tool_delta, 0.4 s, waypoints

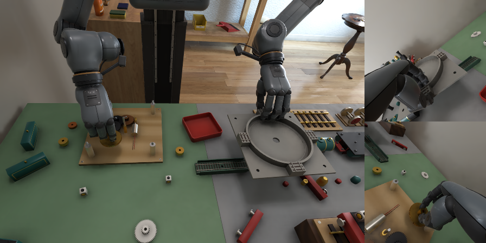R -161 429 357, -1 100 1, 35 1 -94, 2, tips 16 33 123, 24 58 125, 6 45 64, -13 42 57. L 270 386 435, 3 97 -25, -10 25 96, 20, tips 16 -26 123, 25 -62 125, 6 -62 125, -14 -67 121. Base. Camera 510, 6 71 70, 100 -9 0

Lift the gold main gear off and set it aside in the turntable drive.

R500499544499500500498t502509497i499489496m500500500r500499501 L500500498501500500485t505461483i498523490m500512495r501507498
